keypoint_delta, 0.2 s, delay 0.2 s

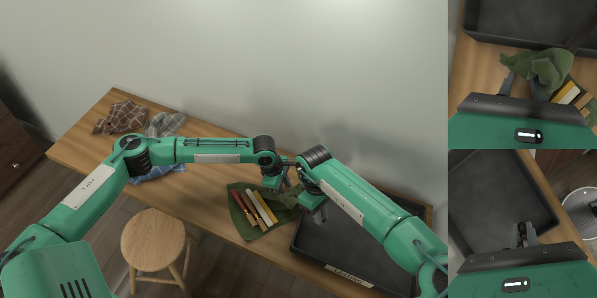R 281 821 366, 26 92 -29, -75 0 -66, 18. L 207 899 497, 43 89 -13, -44 9 -89, 38. Base. Camera 927, 0 80 60, 100 0 0

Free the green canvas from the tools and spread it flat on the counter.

R500500500493500494507500506 L507510497500501500500501500 B500500500
